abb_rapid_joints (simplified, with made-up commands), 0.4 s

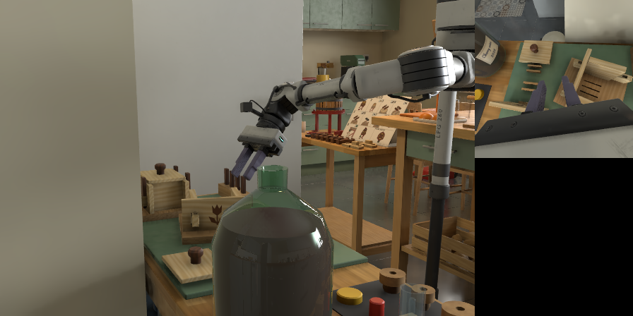R joints -35 92 101 113 136 85 -102, 807 -119 178, 65 19 -74, 29 -96 1, 32. Torso joints 650. Base. Camera 1323 931 432, -43 -89 -18, -90 43 -1
MoveAbsJ [-34.9,91.7,101.3,112.9,135.5,84.6,-101.7], v10, fine, tool0;
g_MoveTo 31.6;
Set_torso [649.6];
Set_base [0.0,0.0,0.0];

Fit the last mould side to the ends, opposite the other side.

MoveAbsJ [-33.4,89.7,100.5,111.6,133.1,96.6,-113.8], v100, fine, tool0;
g_MoveTo 36.1;
Set_base [-0.3,0.0,0.0];
